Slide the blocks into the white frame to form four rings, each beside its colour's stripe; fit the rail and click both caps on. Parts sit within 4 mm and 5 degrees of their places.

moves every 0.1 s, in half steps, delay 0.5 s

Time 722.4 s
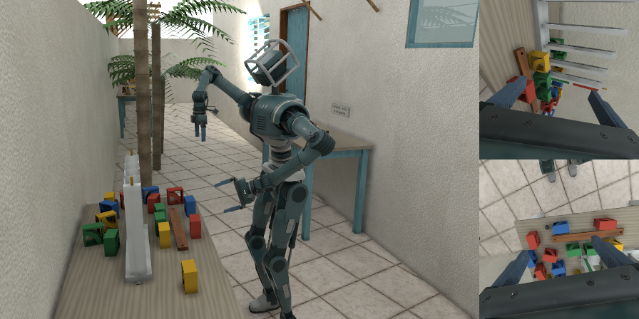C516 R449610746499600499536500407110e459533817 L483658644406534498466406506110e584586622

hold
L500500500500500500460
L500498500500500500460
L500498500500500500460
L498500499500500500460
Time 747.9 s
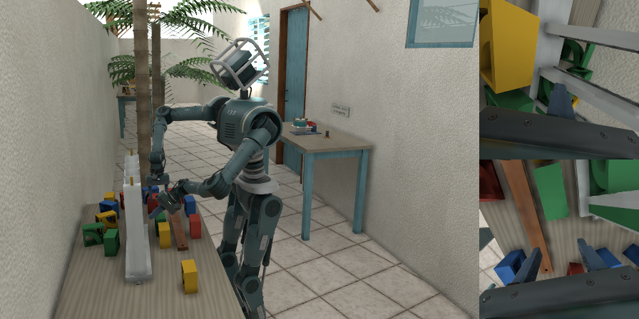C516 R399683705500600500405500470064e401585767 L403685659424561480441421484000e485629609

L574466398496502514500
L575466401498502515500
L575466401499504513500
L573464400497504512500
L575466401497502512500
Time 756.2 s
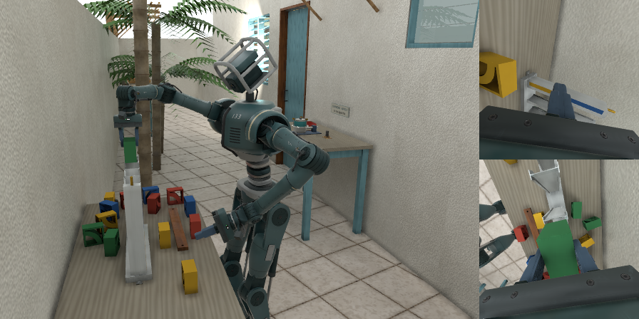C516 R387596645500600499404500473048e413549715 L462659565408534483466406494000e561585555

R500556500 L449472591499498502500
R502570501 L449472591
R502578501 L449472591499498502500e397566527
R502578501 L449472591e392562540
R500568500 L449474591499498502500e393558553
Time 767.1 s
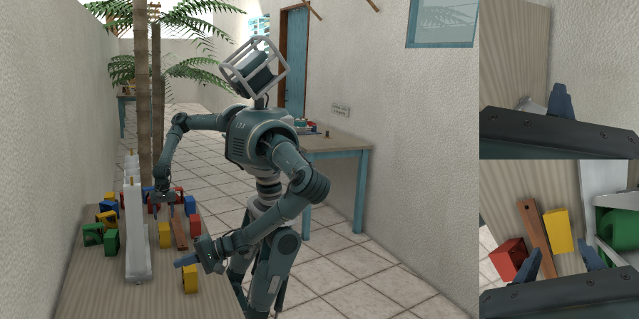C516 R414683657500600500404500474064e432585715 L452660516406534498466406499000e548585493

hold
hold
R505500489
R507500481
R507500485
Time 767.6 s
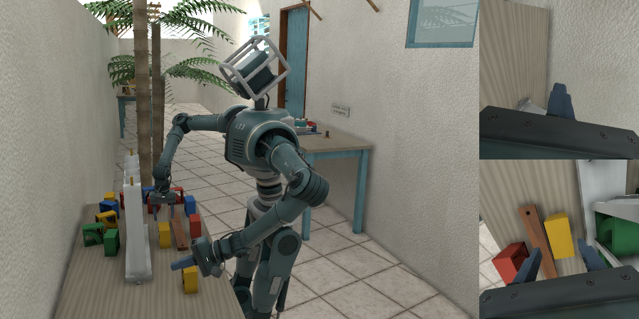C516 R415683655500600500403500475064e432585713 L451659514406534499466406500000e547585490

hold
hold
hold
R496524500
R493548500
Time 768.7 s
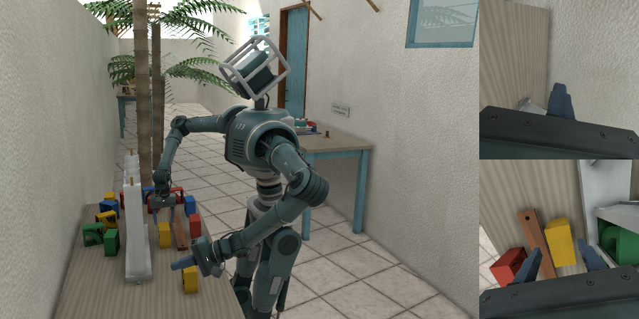C516 R415690652500600500403500475064e431590708 L451660514406534499466406500000e547585489

R500498500499500502460
R500498500500500500490
R500498500500500500490
R500498500500500500490
hold
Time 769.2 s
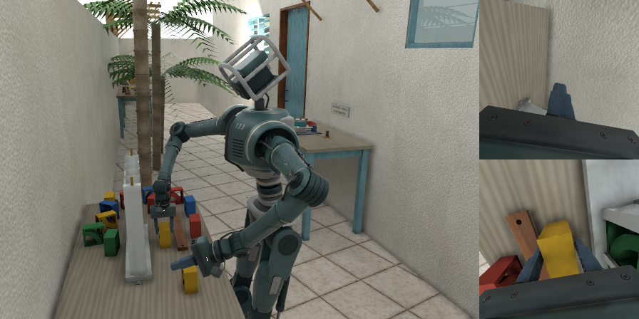C516 R415699652500600500403500475048e431594706 L451659514406534499466406500000e547585489

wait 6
R500496500
hold
hold
R500474500
R500448500e500466514
R498420499e502448523
R498396499
R497380501
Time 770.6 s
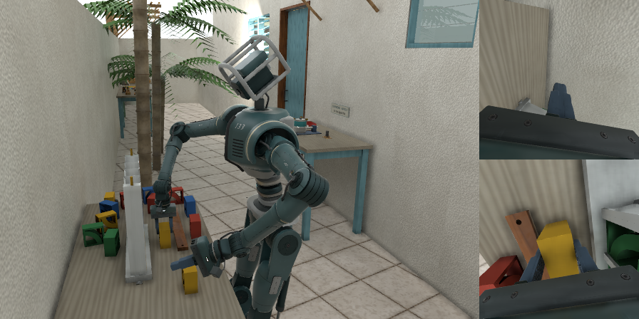C516 R415699652500600500403500475048e431594706 L451659514406534499466406500000e547585489

R500376500
R498376499
R498376499e521444527
R497376498e519444519
R496374495500498500500e518448513
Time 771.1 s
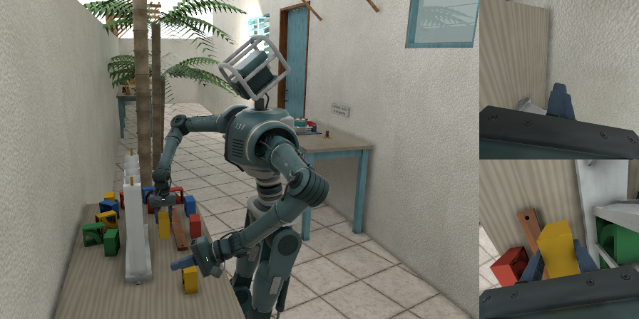C516 R415679652500600500403500476048e433581714 L451660514406534499466406500000e547585489

R496376491
R495378485
R491378477502500501500
R487380468e495448471
R485388453e488446455
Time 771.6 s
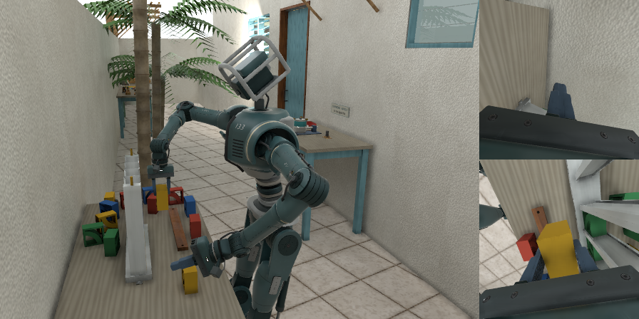C516 R415645652500600500403500475048e438567721 L451659514406534499466406500000e547585489

R480396438500498500500e482450439
R475412420e477454421
R472428406e475458406
R469446395e476468392
R466460389e480478386
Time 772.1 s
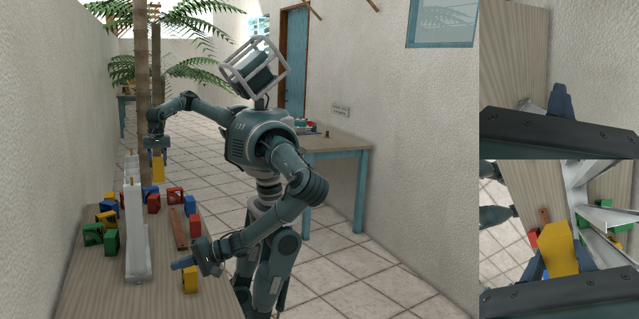C516 R413612646500600500403500475048e438554715 L451659514406534499466406500000e547585489

R466474389501498503500e485490382
R468484394e492498386
R475492416e498504406
R483496442e502504433
R491498473
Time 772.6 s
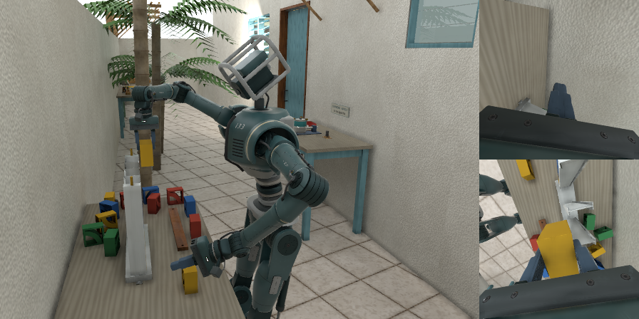C516 R406592621501600500404501473048e432544688 L451660514406534499466406500000e547585489

R497498493
R499498502
hold
hold
hold
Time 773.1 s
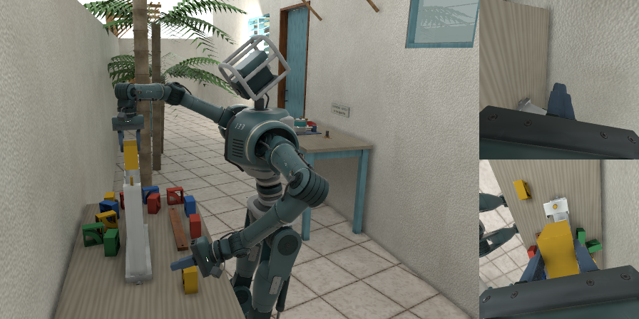C516 R400589598500600500404500473048e431544665 L451660514406534499466406500000e547585489

hold
R499498502
hold
R500498500
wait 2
R506518499 L493492526
R508540498 L485484554
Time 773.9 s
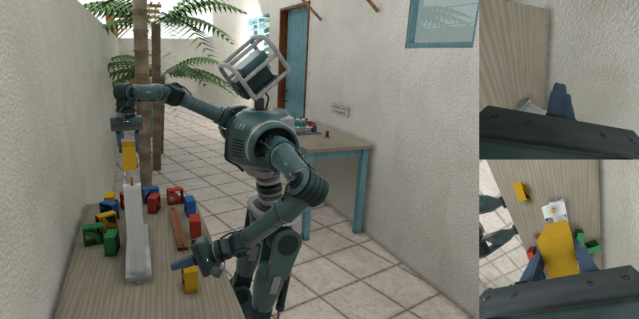C516 R399589598500600500404500473048e431544665 L451660514406534499466406500000e547585489

R506550499499502497500 L479478574500498500500
R503546499 L475476588500494500500
R500538500 L474474593499494502500
R499530502 L476472594499494502500
R502528501 L476472594499492502500
R502530501 L474474593499492502500e429582526
R502544501 L473474592501492503500
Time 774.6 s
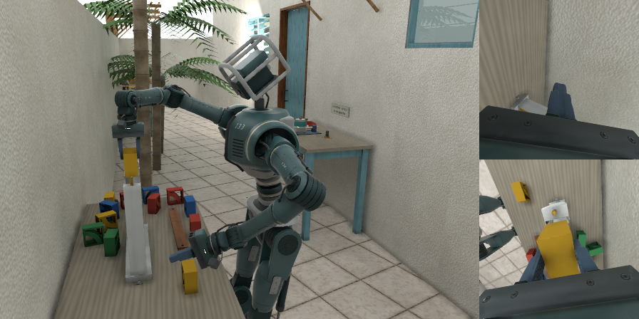C516 R400598597501600499404501473048e429549667 L447656527406534498466406499000e543592490

R503558499 L473474592501492503500
R503570499 L474472593499492502500
R503576499e491530499 L474472593499492502500
R503576499e492530497 L474472593500492500500
R504568500e493530496 L473474592500492500500
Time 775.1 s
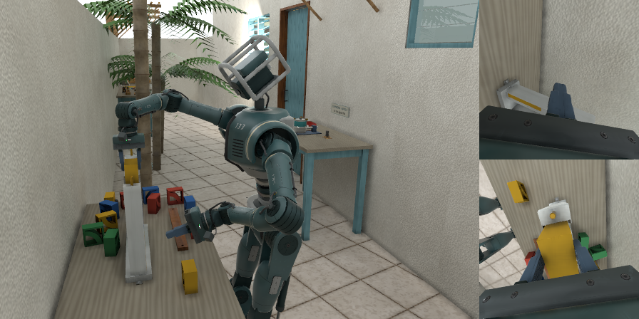C516 R400608597501600499404501474048e427553668 L440648552406533490467406497000e526614496

R504552500e497522498 L470474592501492503500
R504534500 L467474593501492503500
R504516500 L464474591499494502500e431518605
L457476586499494502500e437504600
R504498500 L447484576501494503500e448496590
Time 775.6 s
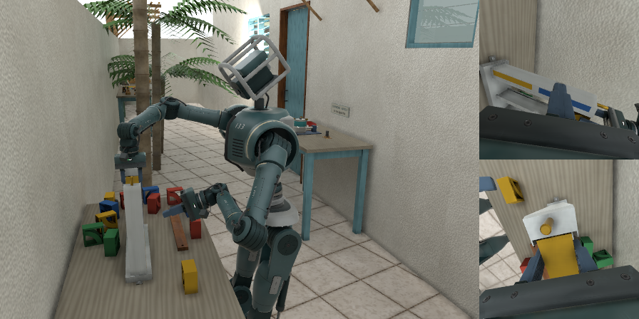C516 R400628597501600499403501474048e424562667 L432641578407533483468405494000e503634519

L441490562e458490573
L445500538500498500500e472488544
L453506515
L473504502
hold
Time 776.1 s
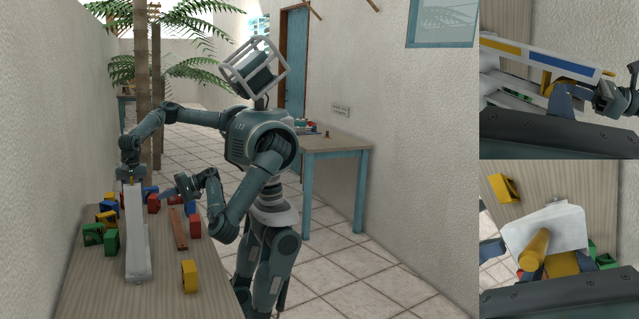C516 R400635597500600499403500474048e424564667 L421635602408531475470405492000e485639547

hold
L502500501
L498502499
L484504495
L467506489
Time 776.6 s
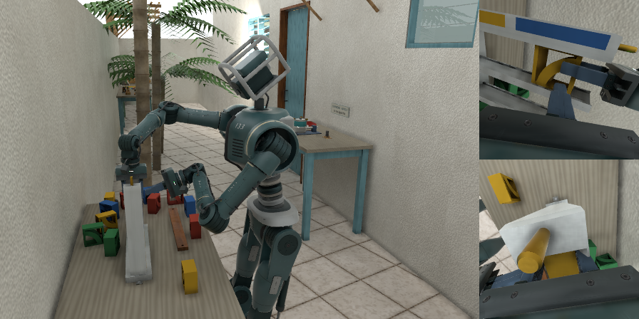C516 R400635597500600499403500474048e424564667 L410635609409531474470405492000e481636553

L460504489
L464502489502500501500
L482502495
L496500500
hold
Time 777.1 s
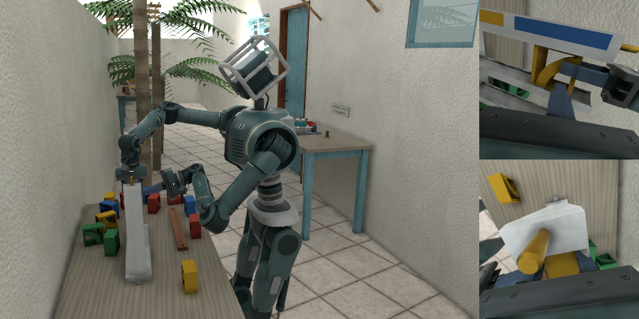C516 R400635597500600499403500474048e424564667 L407636608409531474470405492000e480636553

hold
hold
hold
hold
L503498499
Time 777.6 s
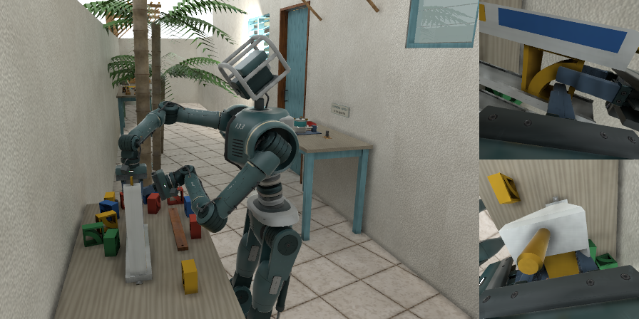C516 R400636597500600499403500474048e424564667 L401636606408531474470405491000e479635552

hold
hold
L502500501
hold
R504498500498500499516
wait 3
R499486502 L502508501
R500464500 L502530501
R500436500 L503556499
R500410500 L501574498e515514498
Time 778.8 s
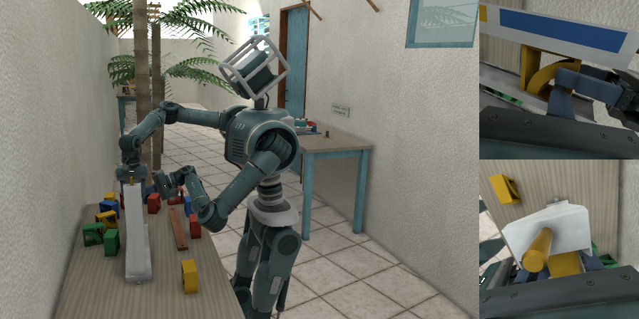C516 R400635597501600499403500474064e424565667 L401637606409531474470405491000e479635552

R498404499 L500584500
R499422502 L500586500
R499452502 L500586500
R500480500 L501586498
L501588498
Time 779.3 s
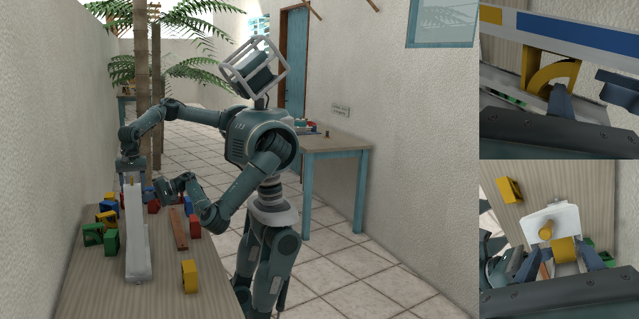C516 R400625597501600499403500474064e425561668 L401646606409531474470405491000e481637552

L500586500e508508521
L500580500
L500572500
L500558500
L500540500
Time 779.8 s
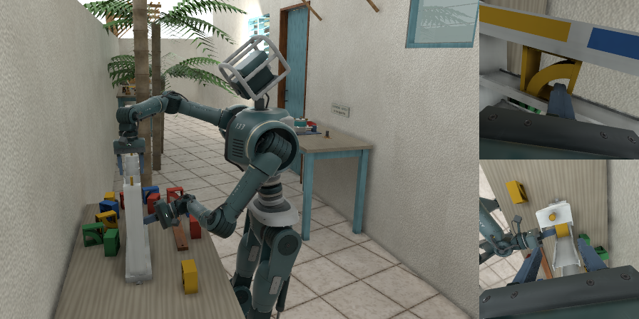C516 R400610597501600498404501474064e427553668 L401670606408531474471405492000e487641554

L500528500
L501524498
L512514503
L530500509
L545488500
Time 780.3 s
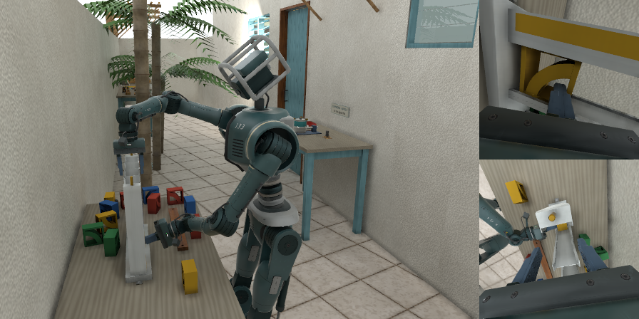C516 R400610597501600499404501474064e427553668 L401691606408531474471405492000e489644562

L552478481
L553472453500502500500e525504419
L555466421500504500500e530494389
L553462398498506499500
L548462391499510497500
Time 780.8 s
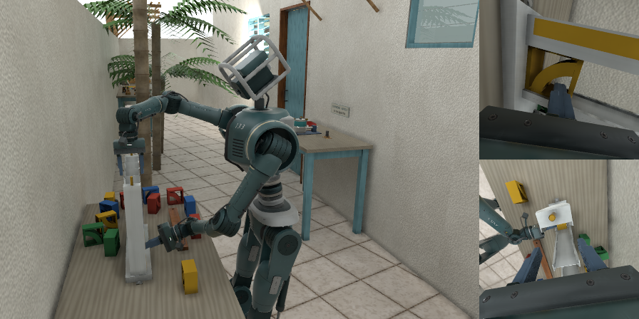C516 R400611597501600499404501474064e427553668 L407692607408531475471405492000e492646561

L545462389501510498500
L545464389500510500500e553440380
L546464390500510500500e556428389
L545462389500510500500e564418399
L545462389500510500500e571412410
